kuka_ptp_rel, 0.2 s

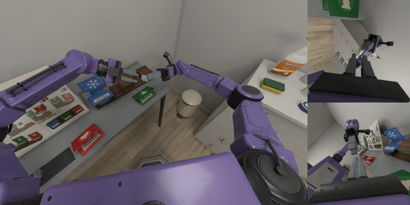R joints 78 41 92 74 27 -91 143, 526 -56 209, -33 94 9, 75 32 -57, 0. L joints 94 50 94 104 -28 -58 -86, 494 16 241, 0 -88 -48, 63 -38 68, 19. Torso joints 692. Base. Camera 119 -13 575, 55 -9 -83, -16 -99 0

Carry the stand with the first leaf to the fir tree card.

R: PTP_REL {A1 0.00, A2 0.19, A3 0.03, A4 0.13, A5 0.10, A6 -0.10, A7 -0.02}
R: GRIP(0.1)
L: PTP_REL {A1 0.22, A2 -0.14, A3 -0.08, A4 0.14, A5 -0.21, A6 0.16, A7 0.28}
SET_base({forward 0.0, left 0.0, turn_left 0.08})
